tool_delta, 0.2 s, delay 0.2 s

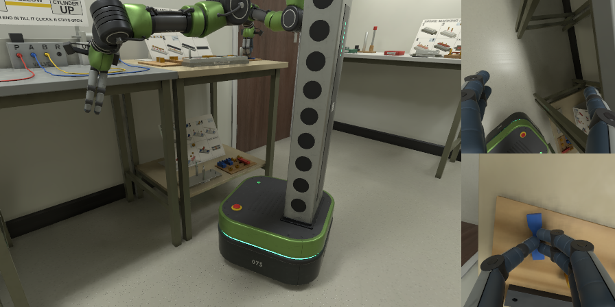R 101 94 1661, 1 100 1, -45 2 -89, 0, tips 0 -7 145, 12 7 146, -12 6 146. L -382 151 781, -42 90 15, -35 -31 88, 126, tips 0 75 145, 12 -74 147, -12 -74 147. Base. Camera 974, 0 39 92, 100 -1 0

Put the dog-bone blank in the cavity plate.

R500499491t500509496i500494497m500492497 L500500500500500500500
